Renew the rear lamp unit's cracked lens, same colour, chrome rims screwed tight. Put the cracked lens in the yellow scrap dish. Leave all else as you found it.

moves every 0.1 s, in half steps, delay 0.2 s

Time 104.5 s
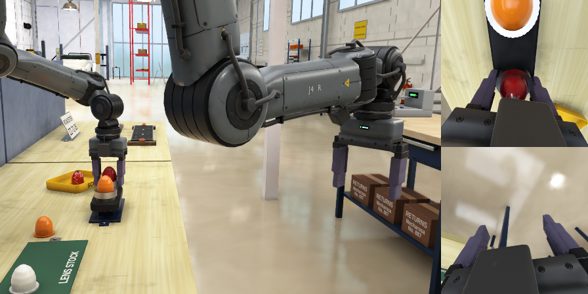C511 R565551430500600500571500430094e498506370 L422582539500600500401500515057e372492487

L504500502500588500500
L504500502500578500500e496482518
L504500502499566498500
L504500502500558497500
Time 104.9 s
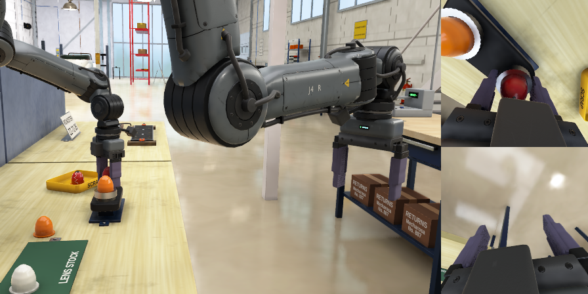C511 R565551430500600500571500430094e498506370 L422582539499600500435500576057e369486493

L502500499502552499500
L499500498500540500500
L500500500500522500500
L500500500
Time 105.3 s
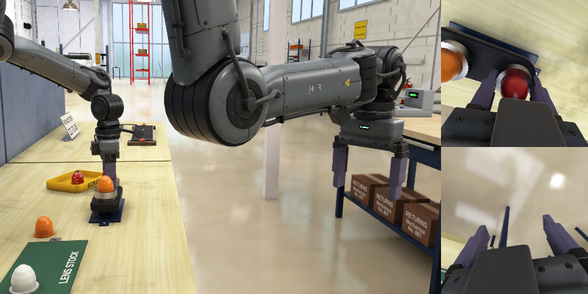C511 R565551430500600500571500430094e498506370 L422582539500600500468500595056e368483496

hold
hold
L500500500500510500516
hold
hold
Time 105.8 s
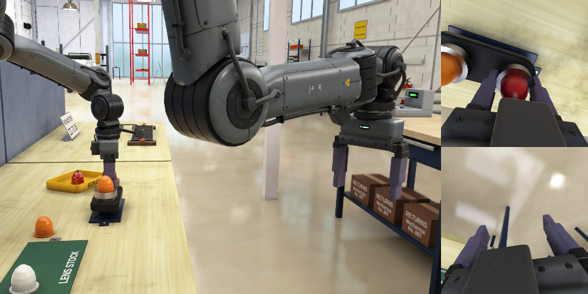C511 R565551430500600500571500430094e498506370 L422582539500600500472500596056e368483497

hold
hold
hold
L500492500
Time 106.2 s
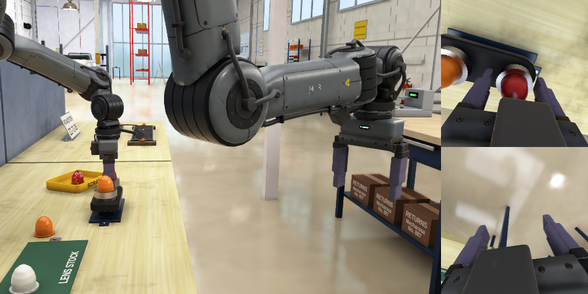C511 R565551430500600500571500430094e498506370 L422582539500600500475500597072e368483497

L500480500
L500460500
L500436500e483486507
L500424503500500500522e482476516
